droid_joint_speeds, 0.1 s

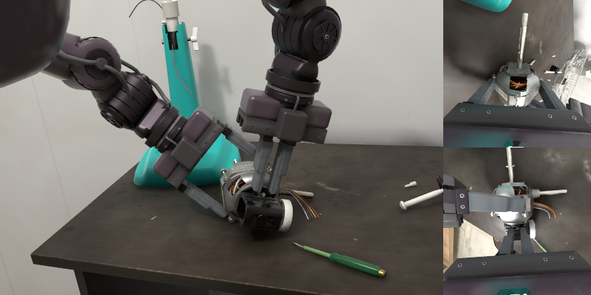R joints 82 6 -119 48 -55 31 111, 562 -33 828, -16 28 -95, 46 -83 -32, 13. L joints 65 23 -102 55 -25 26 152, 599 19 802, 15 -71 -69, 34 -62 71, 89. Torso joints 777. Camera -6 -212 1127, 86 36 -37, 34 -93 -11

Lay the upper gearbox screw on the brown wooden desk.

[0.00, 0.00, 0.00, 0.00, 0.00, 0.00, 0.00, 0.88, 0.00, 0.00, 0.00, 0.00, 0.00, 0.00, 0.00, 0.29, 0.000]
